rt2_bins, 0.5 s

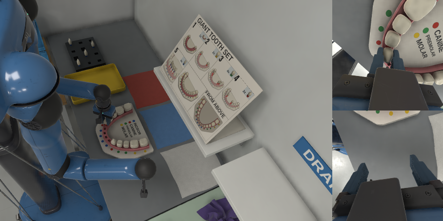R 340 -264 139, 2 36 -93, 100 -5 0, 94. L 288 70 70, 0 0 -100, 77 -64 0, 20. Base. Camera 163 -695 1252, 30 50 -81, 92 -38 10

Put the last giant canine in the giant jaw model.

0 128 128 128 128 128 128 0 128 128 117 128 128 128 255 128 128 128
